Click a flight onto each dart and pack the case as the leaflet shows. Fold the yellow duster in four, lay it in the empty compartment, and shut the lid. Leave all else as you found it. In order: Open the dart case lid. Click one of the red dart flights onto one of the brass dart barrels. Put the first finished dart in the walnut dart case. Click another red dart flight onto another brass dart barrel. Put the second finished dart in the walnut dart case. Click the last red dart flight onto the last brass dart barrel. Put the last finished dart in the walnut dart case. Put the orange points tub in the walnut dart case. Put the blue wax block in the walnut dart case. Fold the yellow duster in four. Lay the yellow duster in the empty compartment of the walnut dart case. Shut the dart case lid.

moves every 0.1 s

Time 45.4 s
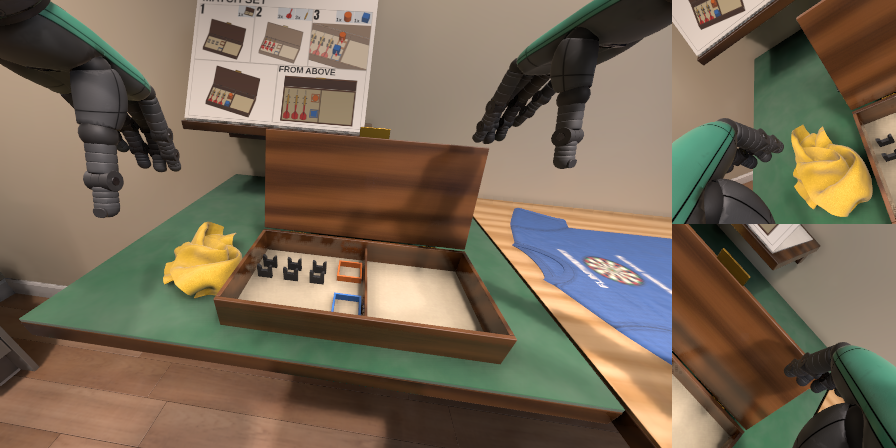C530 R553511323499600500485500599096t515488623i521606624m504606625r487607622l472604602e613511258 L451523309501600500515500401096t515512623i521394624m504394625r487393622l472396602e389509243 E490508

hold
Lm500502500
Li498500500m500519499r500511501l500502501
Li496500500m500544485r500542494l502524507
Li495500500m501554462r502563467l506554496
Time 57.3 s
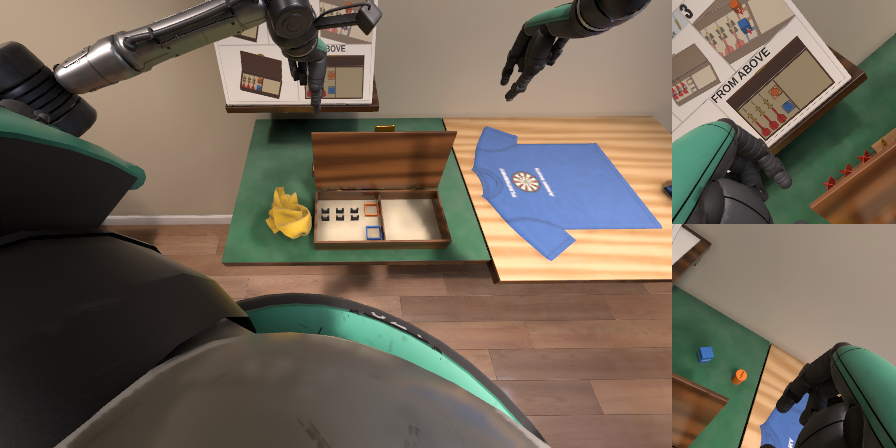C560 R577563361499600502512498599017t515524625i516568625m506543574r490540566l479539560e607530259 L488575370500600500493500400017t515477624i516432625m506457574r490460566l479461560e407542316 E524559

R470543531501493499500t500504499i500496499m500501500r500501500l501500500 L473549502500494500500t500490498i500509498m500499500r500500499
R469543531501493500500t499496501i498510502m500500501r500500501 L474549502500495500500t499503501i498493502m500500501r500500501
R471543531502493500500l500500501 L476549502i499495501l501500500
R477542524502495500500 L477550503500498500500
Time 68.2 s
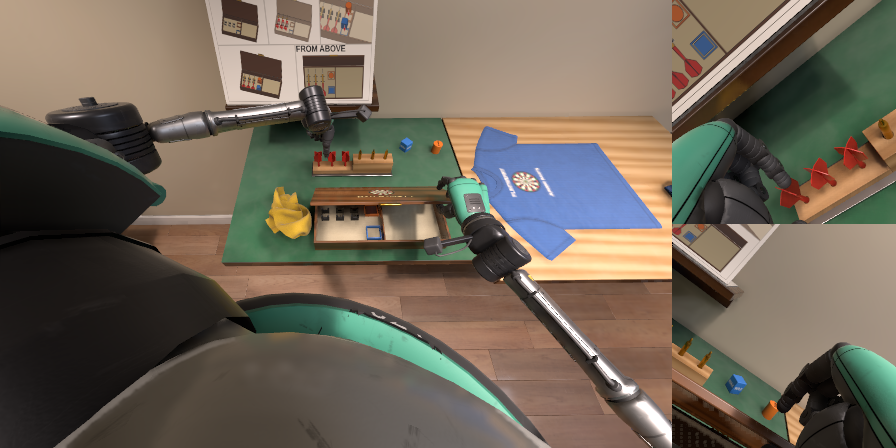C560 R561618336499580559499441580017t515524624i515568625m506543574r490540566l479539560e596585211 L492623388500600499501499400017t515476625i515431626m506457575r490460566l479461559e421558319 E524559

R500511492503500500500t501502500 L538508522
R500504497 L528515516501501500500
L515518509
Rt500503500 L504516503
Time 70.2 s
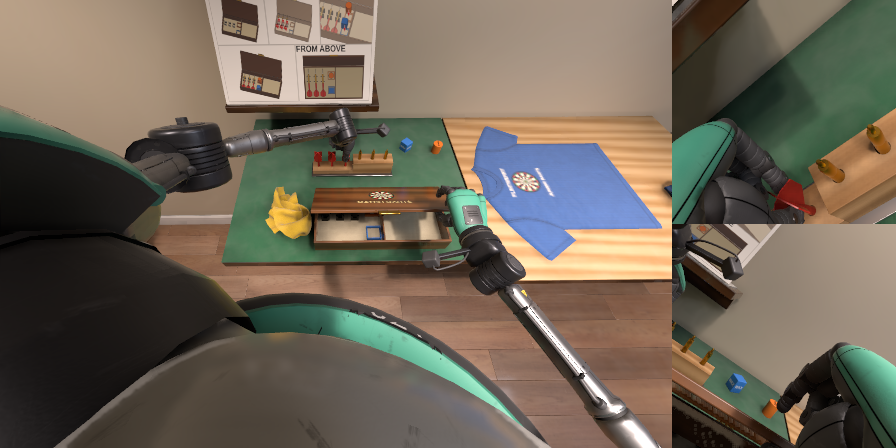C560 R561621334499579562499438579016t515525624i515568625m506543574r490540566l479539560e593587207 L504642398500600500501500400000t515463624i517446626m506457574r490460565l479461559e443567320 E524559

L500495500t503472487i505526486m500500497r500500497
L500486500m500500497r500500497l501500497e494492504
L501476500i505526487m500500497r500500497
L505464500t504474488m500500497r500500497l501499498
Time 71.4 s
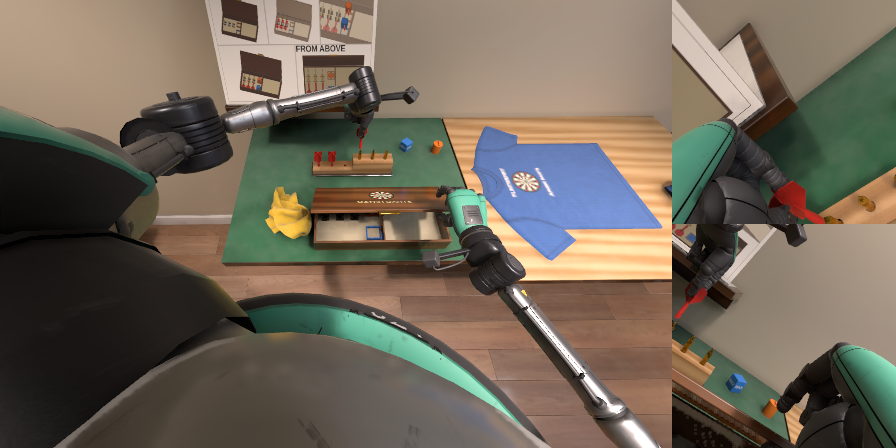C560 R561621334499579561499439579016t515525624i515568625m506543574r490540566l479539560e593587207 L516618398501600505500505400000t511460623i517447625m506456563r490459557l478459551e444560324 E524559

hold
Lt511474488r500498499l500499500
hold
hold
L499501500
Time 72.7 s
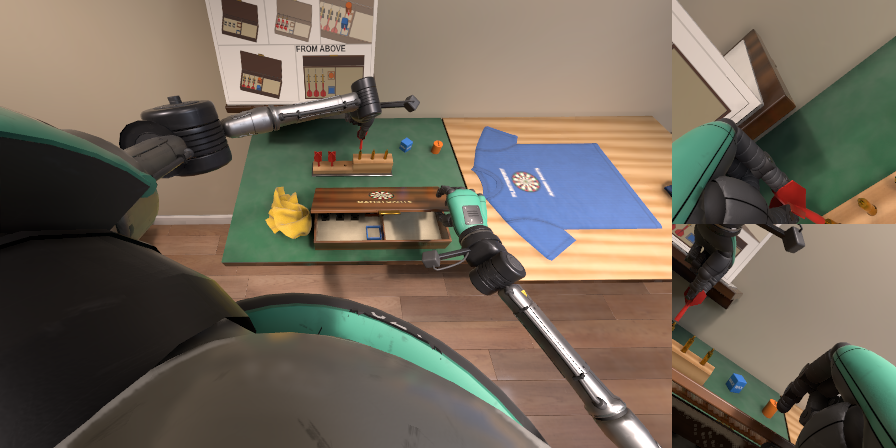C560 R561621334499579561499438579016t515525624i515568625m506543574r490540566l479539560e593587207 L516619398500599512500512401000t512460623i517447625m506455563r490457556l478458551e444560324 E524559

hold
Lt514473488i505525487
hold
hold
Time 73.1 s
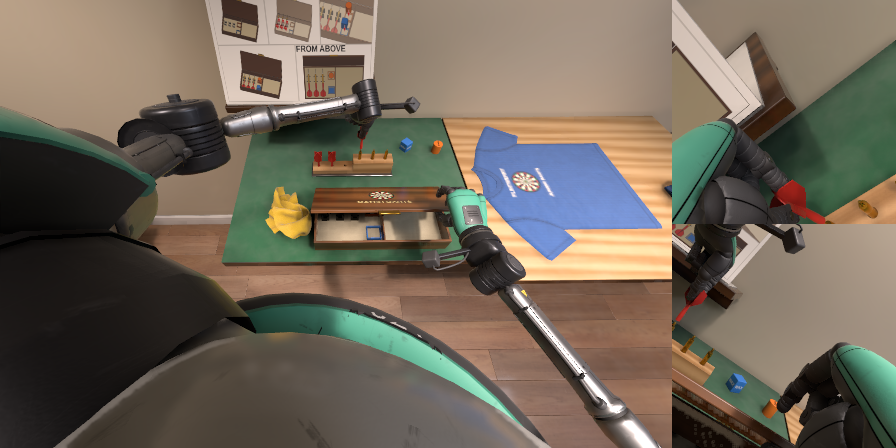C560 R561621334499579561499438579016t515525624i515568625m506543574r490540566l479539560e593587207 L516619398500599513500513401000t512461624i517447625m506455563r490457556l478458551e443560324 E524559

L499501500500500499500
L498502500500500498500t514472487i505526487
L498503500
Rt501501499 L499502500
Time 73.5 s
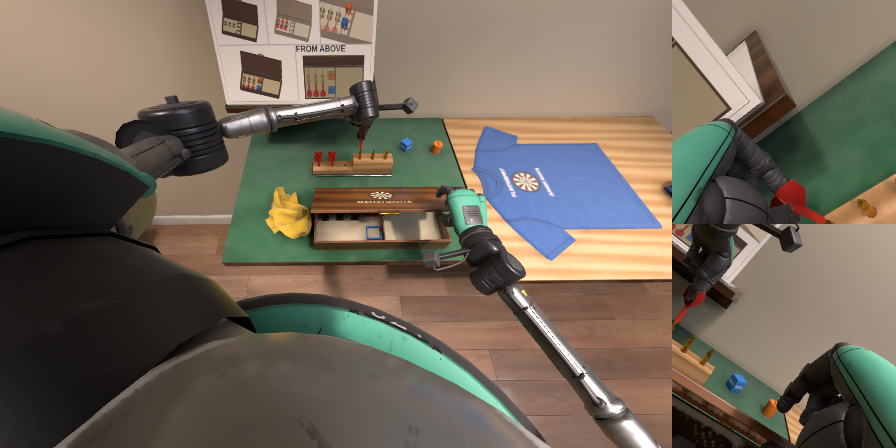C560 R561621334499579561499438579016t515525624i515568625m506543574r490540566l479539560e593587207 L516620398502599513500513401000t512460624i517447626m506455563r490457556l478458551e442561323 E524559

L499503500
L500503500
L500504500t515473487
Rt500502500 L500506500
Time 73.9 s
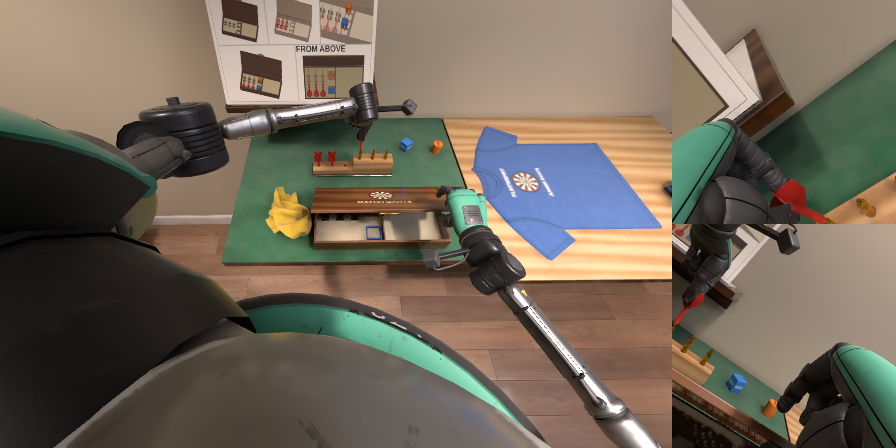C560 R561621334499579562499438579016t516525624i515568625m506543574r490540566l479539560e593587207 L516621398502599513500513401000t513460624i517447626m506455563r490457556l478458551e443561323 E524559

L499510499
L500514499
Rt499502501 L500518499
L499522499t505474488i505528485
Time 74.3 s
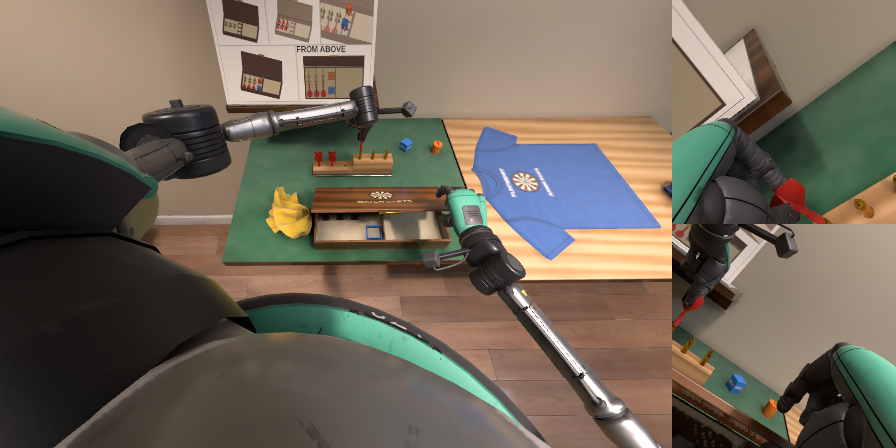C560 R561621334499579562499438579016t515525624i515568625m506543574r490540566l479539560e593587208 L516622399503599514500514401000t513460623i517447626m506455563r490457556l478458551e444562324 E524559

L498526499
L497529499
L497526499
Rt500501499
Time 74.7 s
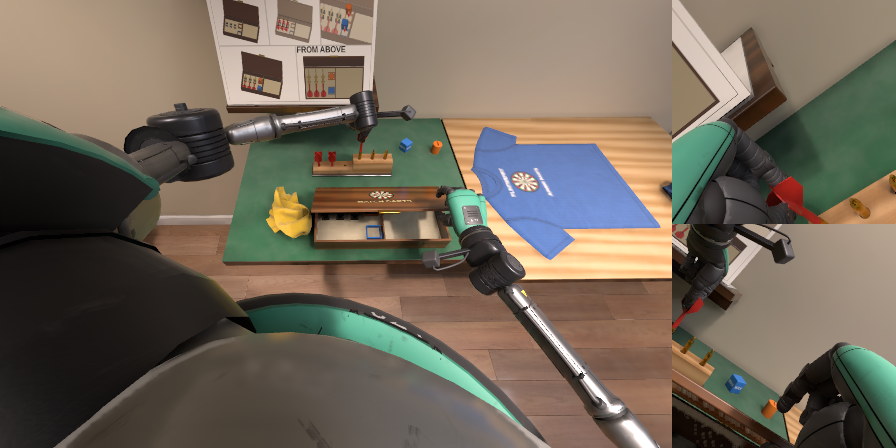C559 R561621335499579562499438579016t515525625i515568625m506543574r490540566l479539560e593587209 L517623400503599515500515401000t511458622i517446626m506455563r490457556l478458551e445563324 E524559

hold
hold
L496519500
Rt500502499 L496512499
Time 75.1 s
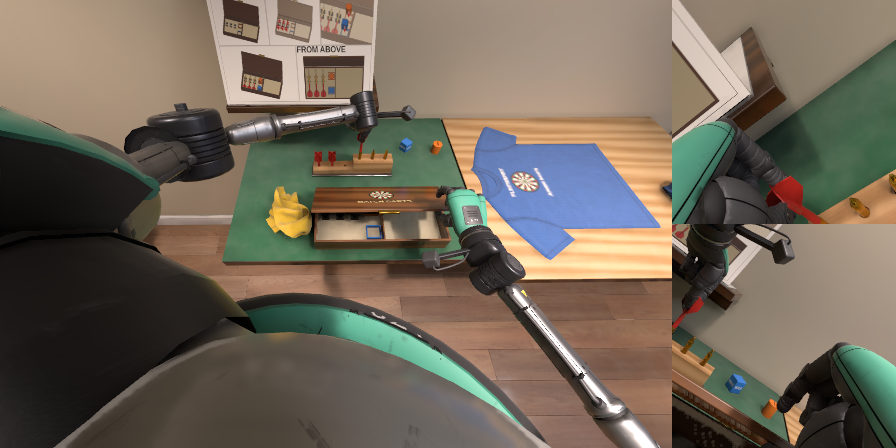C559 R561621335499579562499438579016t515525624i515568625m506543574r490540566l479539560e593587209 L517623400503599515501515401000t511457622i517445626m506455563r490457556l478458551e444563324 E524559

L497506500
L498500500
R500500502 L498500500499500500500
Rt500502500 L499500499
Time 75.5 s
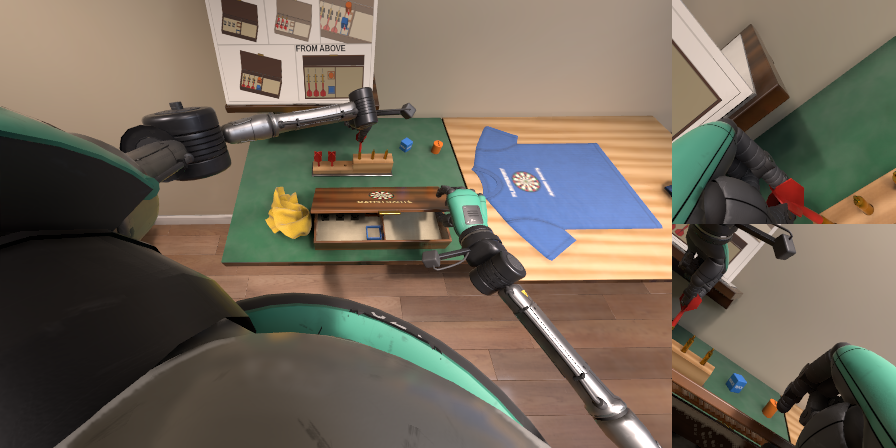C560 R561621334499579561499439579016t515525624i515568625m506543574r490540566l479539560e593587207 L516623398502599513500513401000t510458622i517446626m506455563r490457556l478458551e443562322 E524559

hold
hold
hold
Lt506482493i504522490
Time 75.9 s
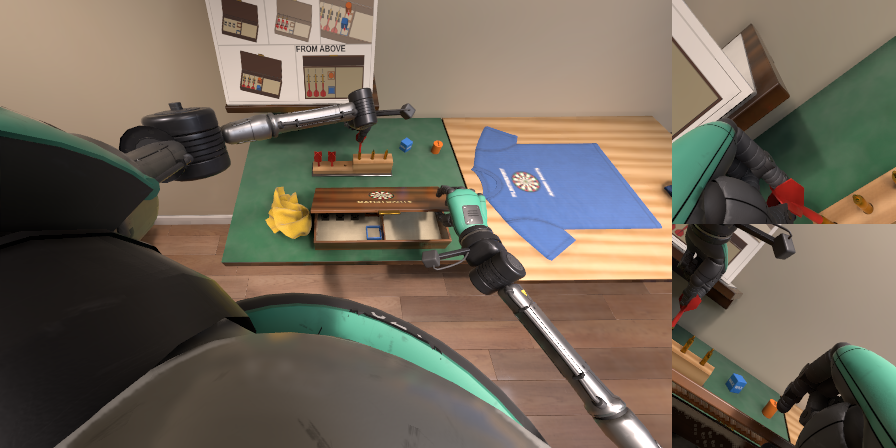C560 R561621334499579562499438579016t515525624i515568625m506543574r490540566l479539560e593587207 L516623398502599513500513401000t510458622i517446626m506455563r490457556l478458551e443562323 E524559

Lt502494498i501508497
L500500500t500501500i501500500
Li501499500
Lt501502500i500498500
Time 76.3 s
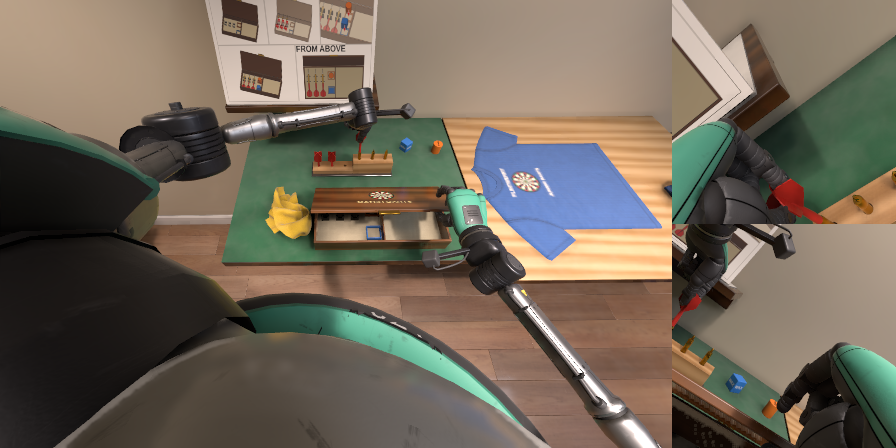C560 R561621334499579562499438579016t515525624i515568625m506543574r490540566l479539560e593587207 L516623398502599513500513401000t510460623i517444626m506455563r490457556l478458551e443562323 E524559

Rt501503500 Lt501502500i500498500
Lt502506500i499494499m500500502r500501501l500501501
Lt504512501i498490499r500501502l500500503
Lt504512501i498491499m500501507r500502506l500501504
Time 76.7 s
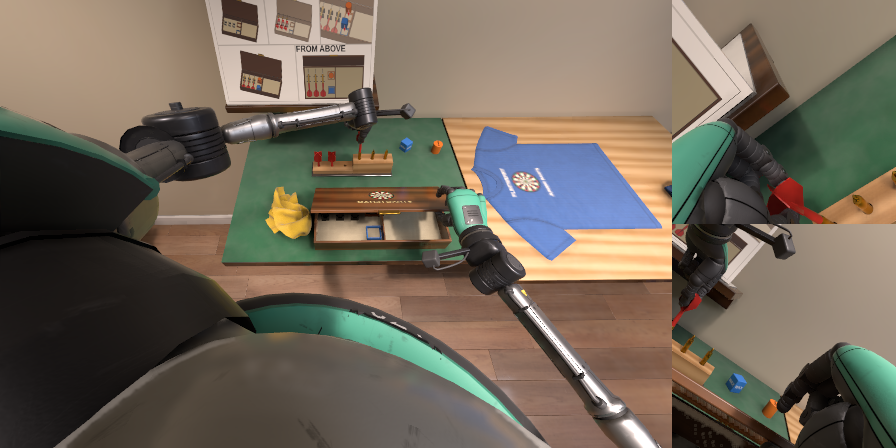C560 R561621334499579561499439579015t515526625i515568625m506543574r490540566l479539560e593587207 L516623398502599513500513401005t512466623i516438625m506455564r490458557l478459552e443562323 E524559

Lt503505501i499496500m500501504r500501504l501503504
Rt500502500 L500500500500500499500m500502505r500501506l501502504
L499500500499500493500m500501504r500501505l501501504
L497501501499501485500i500501500l500500502e480501497
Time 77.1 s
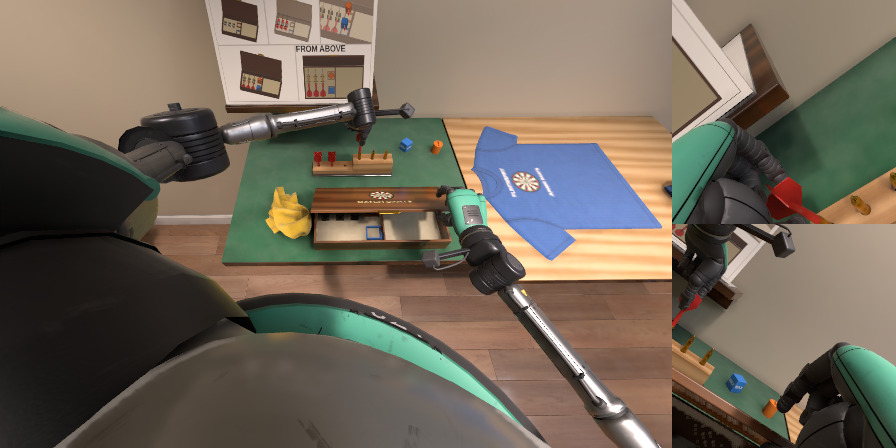C560 R561621334499579561499439579015t515526625i515568625m506543574r490540566l479539560e593587207 L516623398506599512501512401011t515472624i515433625m506458570r490460564l479461558e441563322 E524559

L495501501498502479500i500501500m500500502l500500502
Rt500501499 L494502500497502475500m500499502r500500501
L494502500498501474500
L495503501498502474500
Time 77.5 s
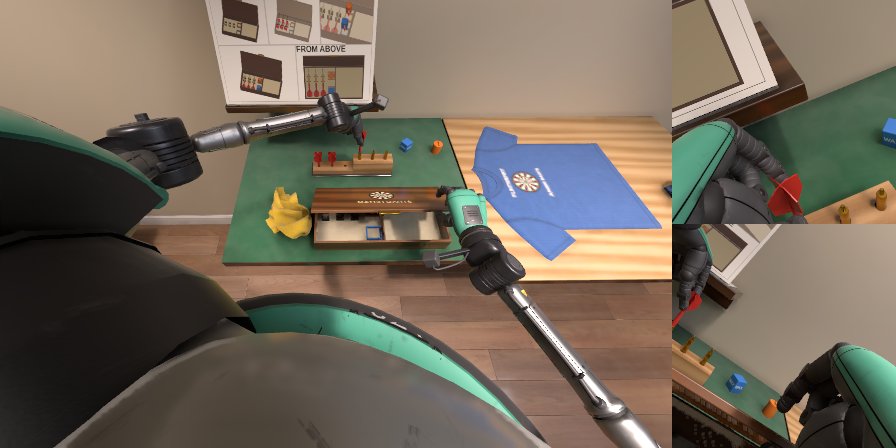C560 R561621334499579561499438579016t515525624i515568625m506543574r490540566l479539560e593587207 L515624398535593509502509400011t515472624i515434625m507457573r490460566l478461560e430565319 E524559

L496503501497502473500m500499501
L496503500497502473500
L496504500498502474500e489503494
L497504500498502474500e494498499
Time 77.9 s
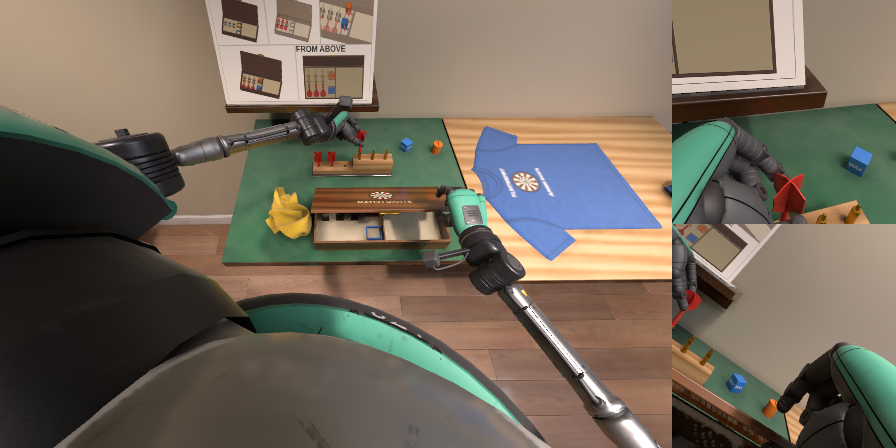C560 R561621334499579562499438579016t515525624i515568625m506543574r490540566l479539560e593587207 L515624398571570504502505400011t515472624i515434625m507456574r490460566l478461560e423567315 E524559

L498505500497501473500
L497504501498501474500
L497503501498501478500
Rt500502500 L498502501499501482500
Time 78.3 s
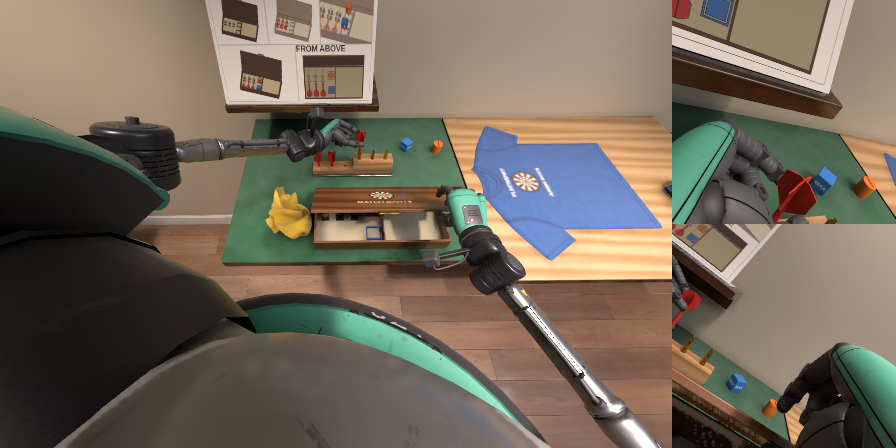C560 R561621334499579561499439579016t515525624i515568625m506543574r490540566l479539560e593587207 L514625398592540501501501400011t515472624i515434625m507456574r490460566l478461560e425564317 E524559

L500501499499501489500
hold
hold
hold
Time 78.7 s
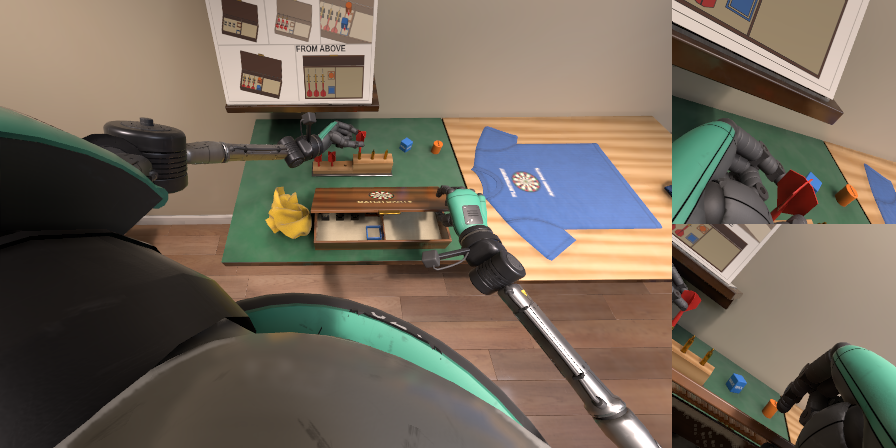C560 R561621334499579562499438579016t515525624i515568625m506543574r490540566l479539560e593587207 L514625398595531500500500400011t515472624i515434625m507456574r490460566l478461560e428565318 E524559

Lt500496500i500505500
hold
L500500500i500505500
Lt500497500i500505500
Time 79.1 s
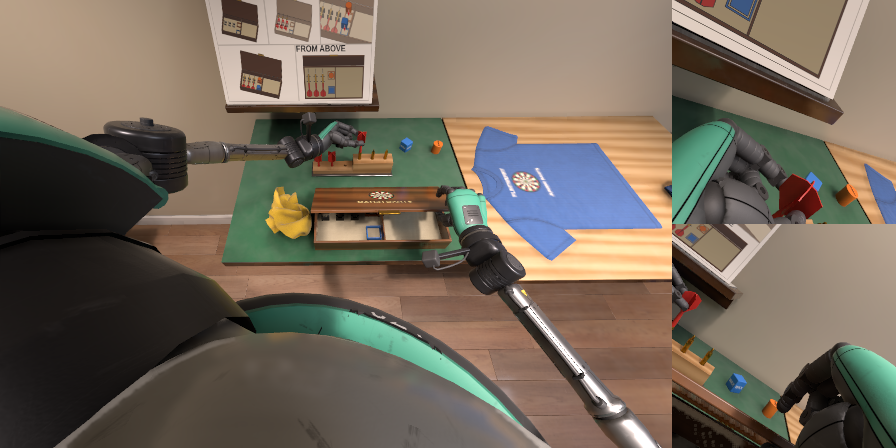C560 R561621334499579561499439579016t515525624i515568625m506543574r490540566l479539560e593587207 L514625398595531500500500400005t515468624i515439626m507456574r490460566l478461560e428565318 E524559

Lt500497500i500505500
Lt500497500i501506500
Lt501496499i501506498
Lt502485495i503516494m500500498r500500498l501500498
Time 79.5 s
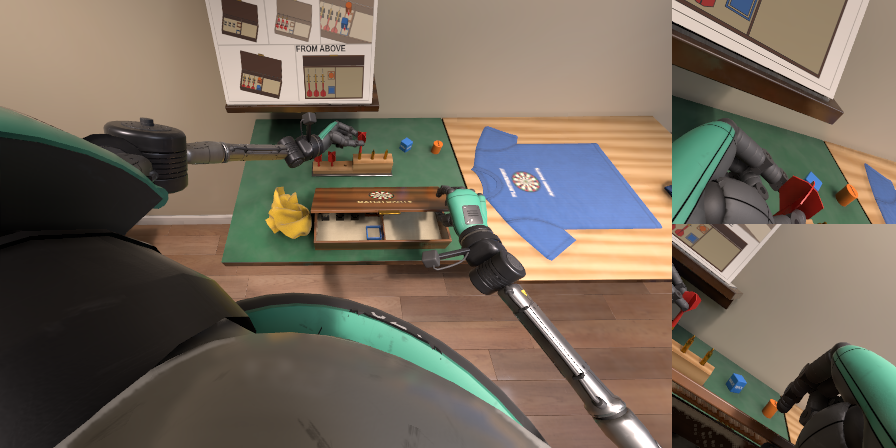C560 R561621334499579561499439579016t515525624i515568625m506543574r490540566l479539560e593587207 L514625398595531500500500400002t515467624i516443626m507456574r490460566l478461560e428565318 E524559

Lt503475489i505524488m500500497r500500497
Lt503473488i504524488m500500497r500500497l501500497
Lt503474489m500500497r500500497e499505497
Li504523489m500500497r500500497l501500497e498509493
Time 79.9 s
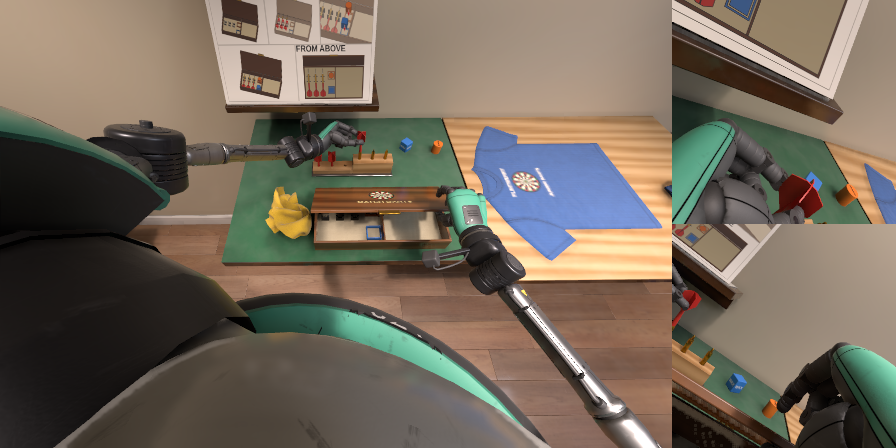C560 R561621334499579561499439579016t515525624i515568625m506543574r490540566l479539560e593587207 L514625398595531500500500400000t516464623i518446624m507456570r490460562l479461556e428566317 E524559

Lt503475490m500500497r500500497e499512491
L500499501m500500497r500500497l500500498e499512491
Lm500500497r500500497l500500498e500511492
Le500511492
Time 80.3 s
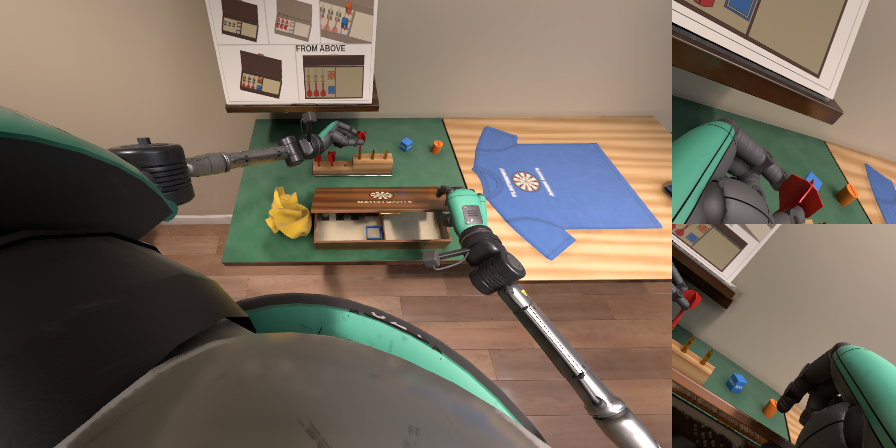C560 R561621334499579561499439579016t515525624i515568625m506543574r490540566l479539560e593587207 L514625398595531500500500400000t516465623i518446624m507456566r491460559l479461553e427571314 E524559

L499499500m500500497r500499498l500499498e501510492
Le502510492
L499499501501499500500
Lm500499498r499499499l500499499e503510492
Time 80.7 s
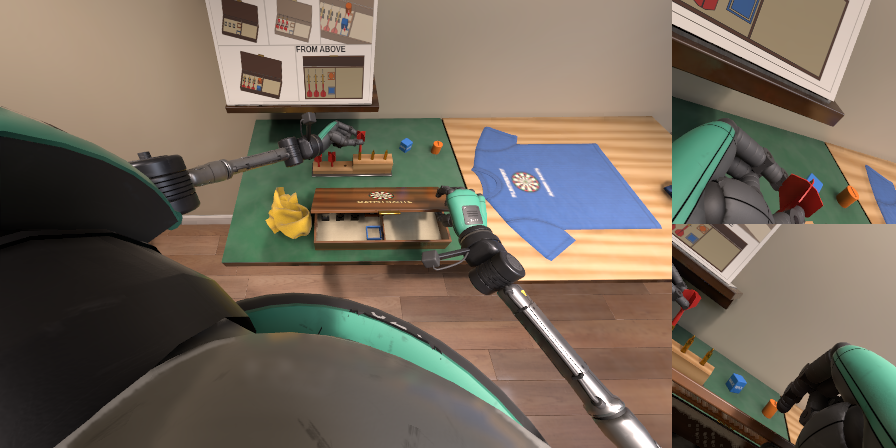C560 R561621334499579562499438579016t515525624i515568625m506543574r490540566l479539560e593587207 L514625398595531500500500400000t516465623i518446624m507456564r491459557l479460552e428575311 E524559

Le503512491
R500495505499500500500 L500493500
R500487512496500500500 L500482500r500498499l500499499
R500478521492500500500 L500470501
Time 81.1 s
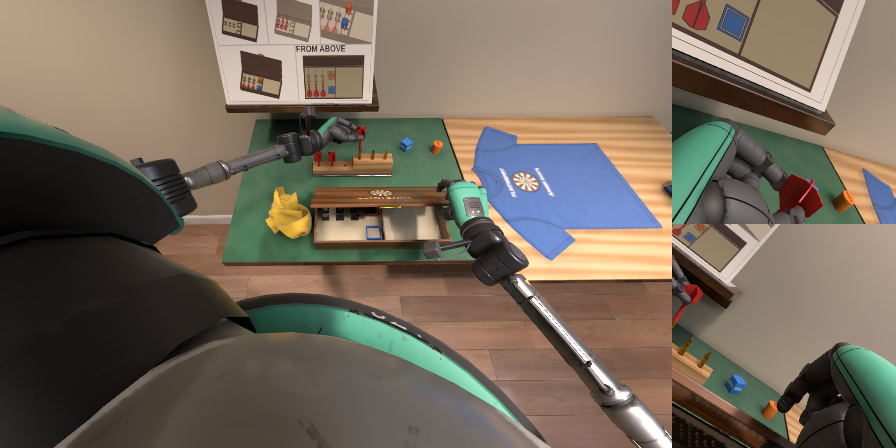C560 R561618338499581558499442581016t515525624i515568625m506543574r490540566l479539560e595586211 L514620398595531501501500400000t516465623i518446624m507455562r490458556l478458551e426576309 E524559

R499473528489500500500 L500463500
R499472534487500499500 L497461497501502501500
R499476538485500499500 L492463493502503502500
R499480535486500500500 L480474483504506506500
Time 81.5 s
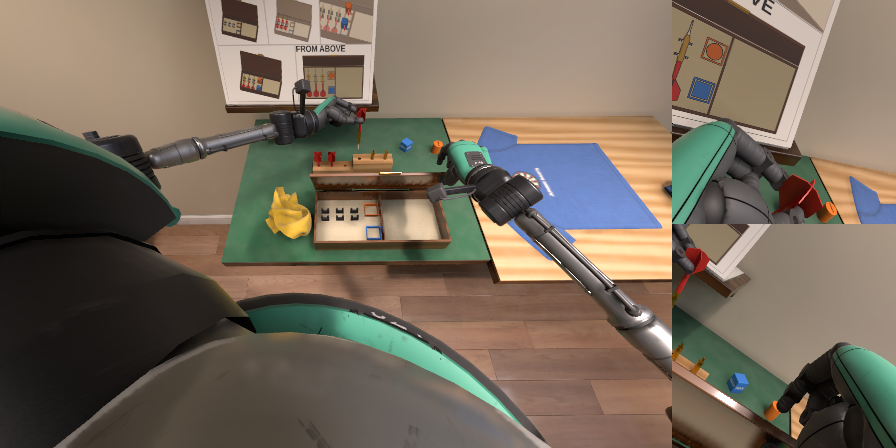C560 R561608350500590544499456590016t515525624i515568625m506543574r490540566l479539560e602577232 L513606397594533500499501400000t515464623i518446624m507455562r490457556l478458550e415566311 E524559

R499485527490500500500 L465489470506511510500
R499491515494500500500 L455498462508514513500
R499495505 L453500459509516515500t504475489i503522489e460469479
R500498500 L454501458509516515500e464468477
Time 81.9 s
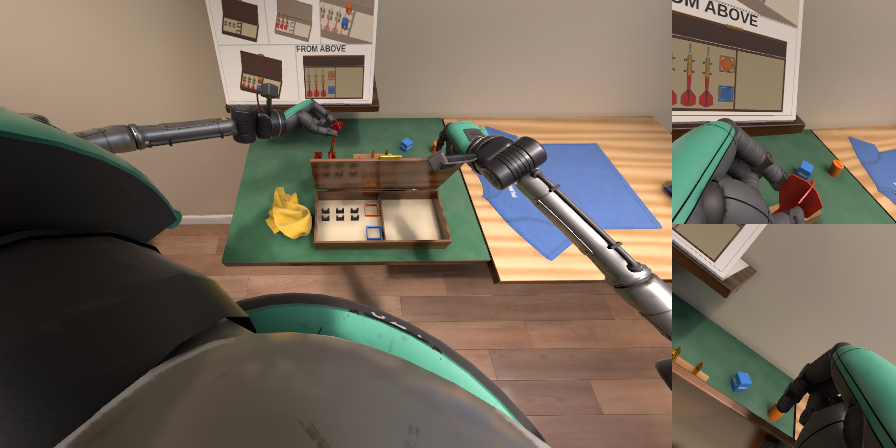C560 R560604357500594534499466594015t515526624i515568625m506543574r490540566l479539560e601572243 L493604380584553487478511403000t515464623i517446624m507455562r490457556l478458550e398553305 E524559

L454501458508516515500
R501500500500500500500 L456503458509516515500
Rt500499500 L457506457509517516500
L463513455510518517500
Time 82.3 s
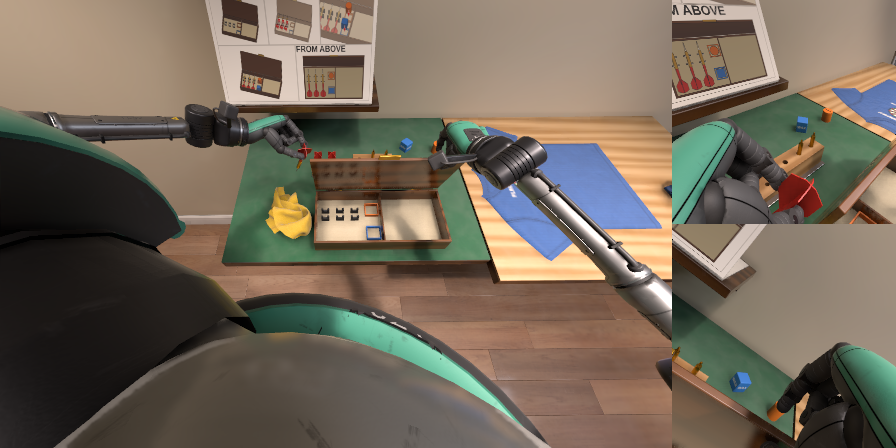C560 R561604357500594534499466594015t515526624i515568625m506543574r490540566l479539560e601572243 L474606361565572478454515413000t515464623i517445624m507455562r490457556l478458550e386537295 E524559

L471520454511520519500
L481526454511521520500
L489531456512521520500
L496531461511519519500
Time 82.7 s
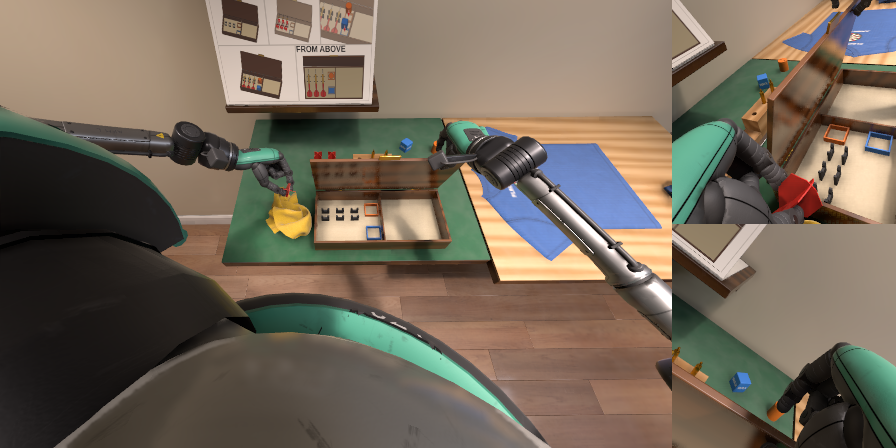C560 R561604357500594534499466594016t515525624i515568625m506543574r490540566l479539560e601572243 L466619342534591477427511433000t515464623i517445624m507455562r490457556l478458550e383529291 E524559

L501527469510517517500
L504522475509515514500
L506516482507513512500t505475489
L506510488505510510500
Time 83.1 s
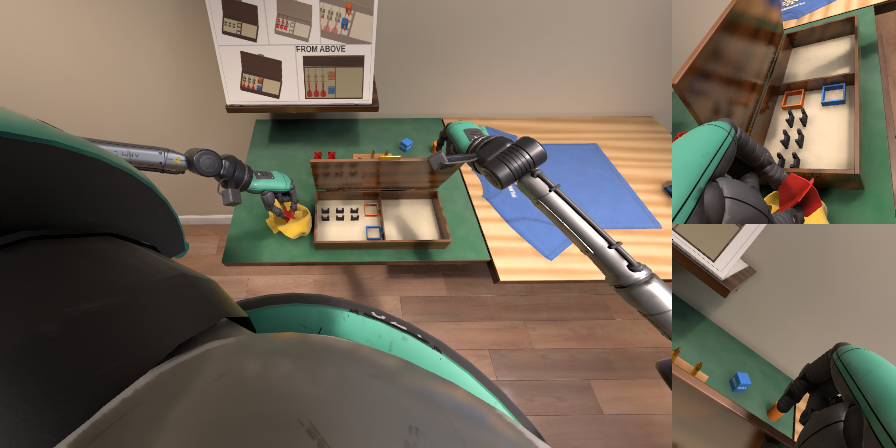C560 R560604357500594534499466594016t515525624i515568625m506543574r490540566l479539560e601572243 L467627332511598483413501450000t516464623i517445624m507455562r490457556l478458550e384531292 E524559

L507508492505508508500
L508508493505508507500
L509507493505508507500e503515502
L510506494505508508500e500533490
